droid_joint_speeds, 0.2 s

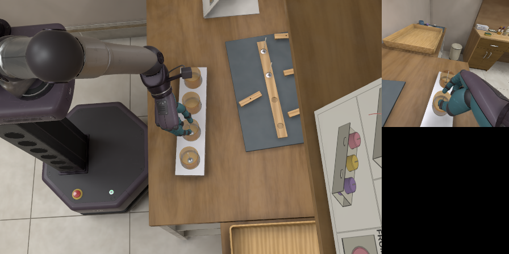R joints 34 47 38 122 79 -62 11, 479 -125 898, 45 -4 -89, -20 -98 -5, 8, tips 15 30 125, 15 63 126, 6 44 74, -9 41 66, -21 39 59. Torso joints 727. Base. Camera 557 -516 2010, -6 33 -94, 100 -5 -8

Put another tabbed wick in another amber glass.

[-0.08, -0.15, 0.16, -0.18, 0.33, -0.04, -0.36, 0.90, 0.000, 0.000, 0.000, -0.004, 0.008, 0.000, 0.000, 0.000, 0.000, 0.000, 0.000, 0.000, 0.000, 0.000, 0.000, -0.001, 0.000, 0.000, 0.00]
